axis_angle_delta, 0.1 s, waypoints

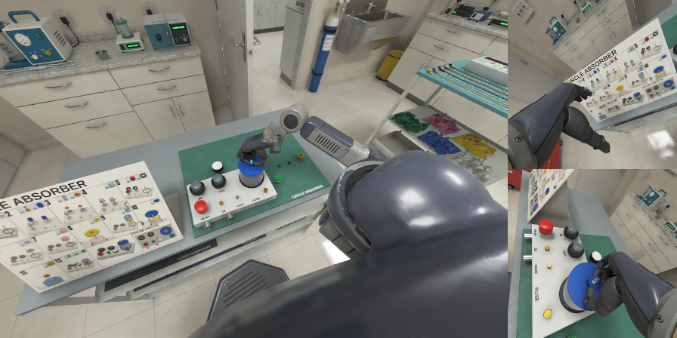R 428 -221 133, -9 10 -99, 74 67 0, 10, tips 18 29 107, 18 64 108, 6 45 64, -10 42 58, -22 41 52. L 319 370 309, 0 0 -100, -100 0 0, 96, tips 15 12 123, 21 -106 124, 4 -106 125, -13 -107 122, -28 -104 102. Base. Head -30 54. Camera 95 -37 629, 51 -30 -81, -50 -86 0

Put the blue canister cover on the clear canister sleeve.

right position: 0.0 -0.1 0.8; rotation: -0.76 0.61 0.24 0.1; gripper: 1.7; thumb: 0.0 -0.5 0.0; index: -0.1 0.5 0.0; middle: 0.0 0.0 0.0; ring: 0.0 -0.1 0.0; little: 0.1 0.0 0.0
left position: 0.0 0.0 0.0
base: 0.0 0.0 0.0
head: 0.3 0.0
